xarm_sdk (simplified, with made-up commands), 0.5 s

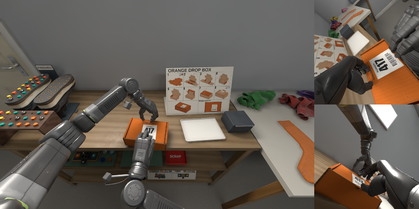R 387 58 900, 78 -13 -61, 61 -9 79, 17, tips 15 31 124, 23 63 125, 6 63 125, -10 40 66, -21 39 59. L 514 54 890, -1 14 -99, 6 99 14, 30, tips 15 -24 124, 21 -69 126, 4 -69 126, -12 -70 122, -27 -72 109. Base. Head 0 42. Camera 87 1 1408, 73 0 -69, 0 -100 0
right.set_servo_cartesian([386.5, 58.5, 899.9, 127.9, 0.8, 80.9])
right.set_gripper_position(152)
right.move_thumb(15.3, 31.0, 123.9)
right.move_index(23.3, 63.0, 125.3)
right.move_middle(5.8, 63.3, 124.8)
right.move_ring(-10.1, 40.3, 66.3)
right.move_little(-21.2, 39.4, 59.4)
left.set_servo_cartesian([514.2, 54.2, 889.7, 172.1, -1.2, 176.5])
left.set_gripper_position(266)
left.move_thumb(15.0, -24.0, 123.9)
left.move_index(20.9, -68.8, 125.9)
left.move_middle(4.1, -69.4, 125.7)
left.move_ring(-12.2, -70.2, 121.7)
left.move_little(-27.1, -72.3, 109.1)
base.move(0.0, 0.0, 0.0)
head.move(0.1, 41.9)

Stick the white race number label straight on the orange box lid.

right.set_servo_cartesian([354.1, 28.1, 860.1, 127.9, 0.8, 80.9])
right.set_gripper_position(154)
right.move_thumb(15.4, 30.7, 124.0)
right.move_index(23.3, 62.7, 125.4)
right.move_middle(5.8, 64.2, 124.9)
right.move_ring(-10.2, 40.3, 66.3)
right.move_little(-21.5, 39.4, 58.7)
left.set_servo_cartesian([513.4, 53.2, 905.2, 171.7, -1.3, 176.9])
left.set_gripper_position(276)
left.move_thumb(15.1, -23.9, 123.9)
left.move_index(20.9, -69.9, 125.6)
left.move_middle(4.1, -69.5, 125.8)
left.move_ring(-12.2, -70.1, 121.7)
left.move_little(-27.2, -72.2, 109.1)
